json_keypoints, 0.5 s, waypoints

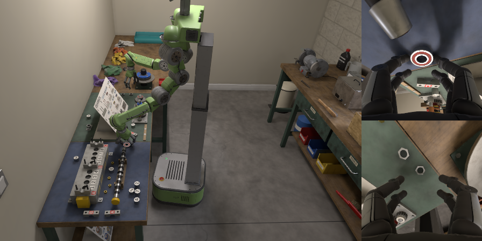R 472 -284 902, 0 0 -100, -50 -86 0, 71, tips 19 -43 146, 18 43 147, -18 43 147, -18 -42 147. L 337 352 824, -9 -33 -94, 97 -26 0, 47, tips 19 30 147, 18 -32 147, -18 -31 147, -18 31 147. Base. Camera -120 1704 2023, 7 -81 -58, -99 -11 5
{"right": {"points": [472.6, -283.4, 1022.0, 495.2, -244.9, 901.8, 449.7, -323.1, 902.2], "thumb": [18.8, -43.1, 146.5], "index": [18.4, 43.4, 146.6], "middle": [-18.4, 42.6, 146.6], "ring": [-18.4, -42.5, 146.6]}, "left": {"points": [347.7, 391.6, 936.7, 369.1, 343.3, 823.9, 304.8, 360.5, 824.0], "thumb": [18.6, 30.3, 146.8], "index": [18.4, -32.3, 146.7], "middle": [-18.4, -30.7, 146.6], "ring": [-18.4, 30.9, 146.6]}, "base": [0.0, 0.0, 0.000]}

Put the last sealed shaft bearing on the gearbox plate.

{"right": {"points": [472.8, -283.4, 1021.9, 495.4, -244.9, 901.7, 450.0, -323.0, 902.1], "thumb": [18.8, -43.0, 146.5], "index": [18.4, 42.6, 146.6], "middle": [-18.4, 42.9, 146.6], "ring": [-18.4, -42.1, 146.8]}, "left": {"points": [348.4, 391.3, 936.4, 360.3, 345.4, 823.8, 315.4, 357.4, 823.7], "thumb": [18.6, 13.5, 142.0], "index": [18.4, -11.0, 141.3], "middle": [-18.4, -8.4, 140.2], "ring": [-18.4, 9.2, 140.3]}, "base": [0.1, -0.2, 0.000]}
